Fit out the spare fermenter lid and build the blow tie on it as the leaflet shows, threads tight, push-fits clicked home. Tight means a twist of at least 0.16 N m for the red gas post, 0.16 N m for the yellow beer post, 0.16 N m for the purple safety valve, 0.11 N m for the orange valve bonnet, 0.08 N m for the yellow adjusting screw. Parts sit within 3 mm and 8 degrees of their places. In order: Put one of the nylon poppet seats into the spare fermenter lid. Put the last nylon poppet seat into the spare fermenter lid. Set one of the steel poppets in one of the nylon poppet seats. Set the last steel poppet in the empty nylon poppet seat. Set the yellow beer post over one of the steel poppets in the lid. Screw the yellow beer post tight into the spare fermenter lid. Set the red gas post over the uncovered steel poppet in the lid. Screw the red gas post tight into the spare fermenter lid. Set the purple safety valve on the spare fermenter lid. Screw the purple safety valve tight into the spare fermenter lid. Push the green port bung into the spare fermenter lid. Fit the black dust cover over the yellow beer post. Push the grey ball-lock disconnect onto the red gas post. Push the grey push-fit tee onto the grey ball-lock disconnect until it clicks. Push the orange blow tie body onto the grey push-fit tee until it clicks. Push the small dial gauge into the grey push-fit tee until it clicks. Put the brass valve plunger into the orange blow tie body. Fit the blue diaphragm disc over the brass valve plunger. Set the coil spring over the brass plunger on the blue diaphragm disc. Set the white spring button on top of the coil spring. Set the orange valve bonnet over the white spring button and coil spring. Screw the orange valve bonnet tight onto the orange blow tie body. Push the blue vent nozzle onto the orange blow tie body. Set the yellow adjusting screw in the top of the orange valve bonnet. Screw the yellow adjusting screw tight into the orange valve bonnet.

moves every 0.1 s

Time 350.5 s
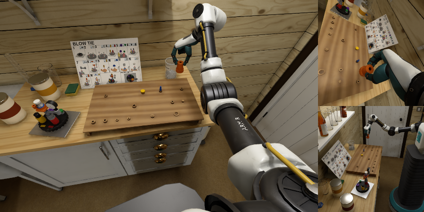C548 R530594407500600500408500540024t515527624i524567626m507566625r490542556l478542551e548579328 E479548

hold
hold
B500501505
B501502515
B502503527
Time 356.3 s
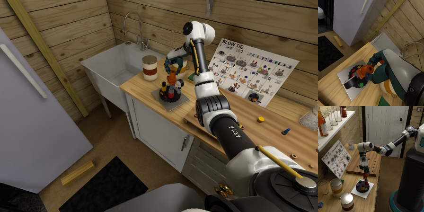C548 R521605404498600499409499542023t515527624i524565625m506565625r490543556l478542551e546589325 E479548

R499500498501500499500
R499499498501500498500
R499499498501511498500
R499500499500532499500
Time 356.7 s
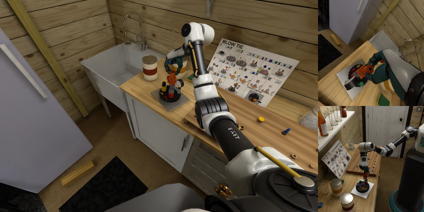C548 R521605403500600500414500552023t515527624i524565625m506565625r490543556l478542551e546591323 E479548

R499500498500548499500
R499500498500554500500
R499500499500555500500
R499500499500555499500
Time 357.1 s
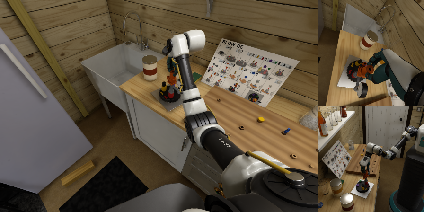C548 R521605404499600500472500596023t514527624i524565625m506566625r490543556l478542551e538602317 E479548

R499500499500555499500
R500500499500555499500
R500500498500555499500
R500500498500555499500
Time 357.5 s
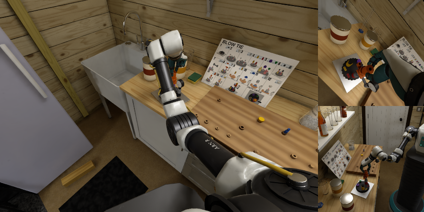C548 R521605404499600501547500588023t514527624i524565625m506566625r490543556l478542551e522600315 E479548

R499500499499555500500
R499500499499553500500
R499500498500548499500
R500500497500540499500
